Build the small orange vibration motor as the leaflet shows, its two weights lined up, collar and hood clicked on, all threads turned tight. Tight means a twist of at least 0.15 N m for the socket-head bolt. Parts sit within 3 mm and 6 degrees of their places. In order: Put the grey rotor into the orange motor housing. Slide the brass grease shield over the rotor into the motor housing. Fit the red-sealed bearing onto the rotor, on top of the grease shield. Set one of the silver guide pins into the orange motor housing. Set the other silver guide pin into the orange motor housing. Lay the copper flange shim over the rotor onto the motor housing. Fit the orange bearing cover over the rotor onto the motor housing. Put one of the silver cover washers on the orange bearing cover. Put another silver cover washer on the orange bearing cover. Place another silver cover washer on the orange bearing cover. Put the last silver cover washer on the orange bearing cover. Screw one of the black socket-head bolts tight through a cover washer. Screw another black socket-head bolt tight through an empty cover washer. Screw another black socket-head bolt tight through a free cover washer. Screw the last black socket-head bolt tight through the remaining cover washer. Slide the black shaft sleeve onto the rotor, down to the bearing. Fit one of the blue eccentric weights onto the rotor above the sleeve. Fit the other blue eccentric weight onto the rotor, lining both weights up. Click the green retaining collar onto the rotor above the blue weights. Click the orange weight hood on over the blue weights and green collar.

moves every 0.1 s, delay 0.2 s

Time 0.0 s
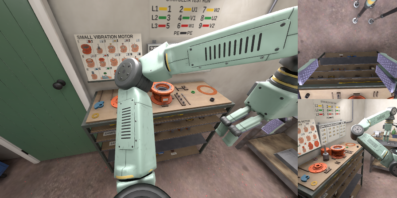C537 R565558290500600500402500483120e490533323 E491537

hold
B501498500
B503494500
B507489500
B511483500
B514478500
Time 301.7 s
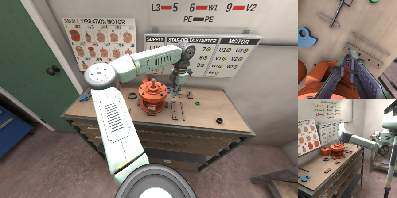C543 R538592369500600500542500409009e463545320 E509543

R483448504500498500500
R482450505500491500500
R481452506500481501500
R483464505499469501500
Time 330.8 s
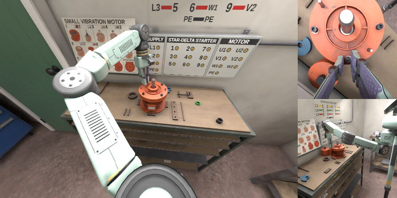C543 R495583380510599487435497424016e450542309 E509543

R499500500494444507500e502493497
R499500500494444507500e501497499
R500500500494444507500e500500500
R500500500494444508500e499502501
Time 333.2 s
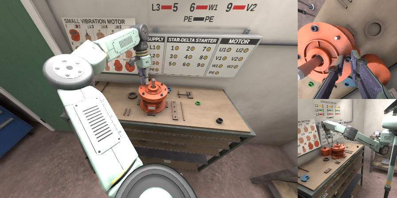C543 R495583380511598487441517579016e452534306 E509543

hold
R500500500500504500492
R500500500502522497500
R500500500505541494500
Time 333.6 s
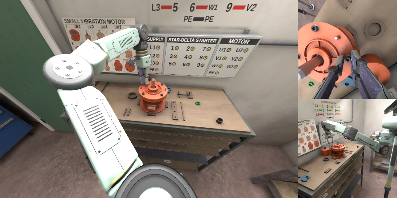C543 R495583380511598486442517580016e452534306 E509543

R499500500506551493500
R499500500506551493500
R500500500505551493500
R500500500505552493500
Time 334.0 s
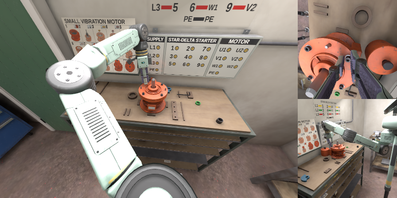C543 R494583380511599487509512599012e450540308 E509543

R501500500506553493500
R500500500506551493497
R500500500505552493497
R500501500505553492500e499509504
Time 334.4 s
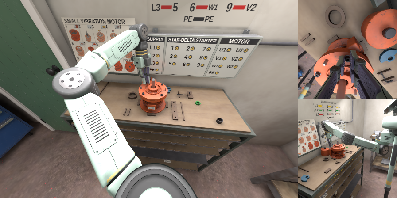C543 R494583380511599487576500565010e449546310 E509543

R500501500505552492500e499504501
R500500500506553492500
R501500500506552493500e499501500
R501500500505551493495
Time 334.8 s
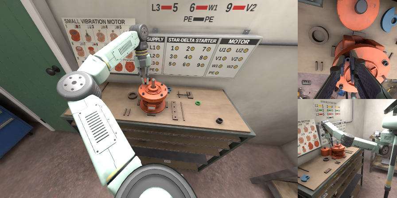C543 R494583380511599487599488490010e448549312 E509543

R501501500505553492500e500499499
R501501500505552492500e500497499
R501501500505552492500
R501501500505552493500e500501501
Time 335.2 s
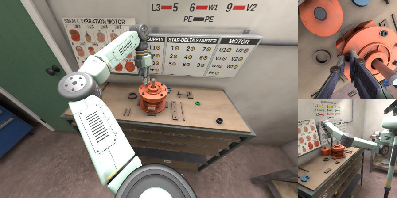C543 R494583381511599487561483423010e449548311 E509543

R501501500505552492500
R501500500506553492500e499500499
R501500500505552492500e500497499
R501500500505553493500
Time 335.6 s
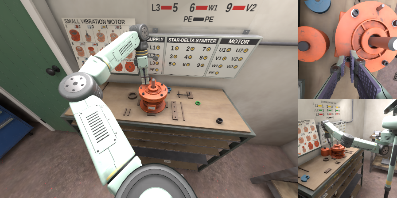C543 R494583381511599487487488401010e449549312 E509543

R501500499506553493500e500500500
R501500499506551492500e499499499
R501500499505552492500e499499499
R501500499505553493500e500499500
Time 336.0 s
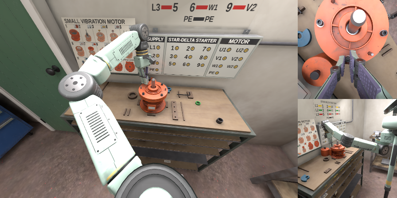C543 R495582381511599487421501439010e449548312 E509543

R501500499506552493500
R500500500498485502500e500500500
hold
hold
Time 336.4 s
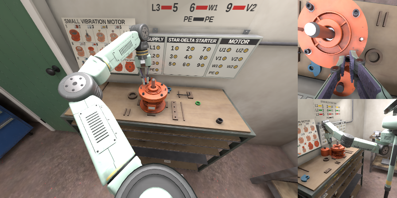C543 R495583380511599487402508480009e449549312 E509543

hold
hold
R500498500501512498500
R500498500502523497500
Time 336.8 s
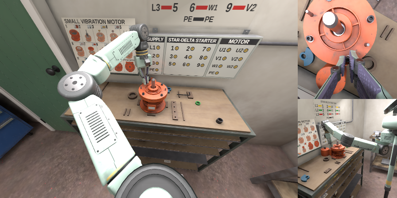C543 R495583380511599487408505461009e449548312 E509543

R500499500503527496500
R500499500503526496500e499501499
R500499500502516497500
hold
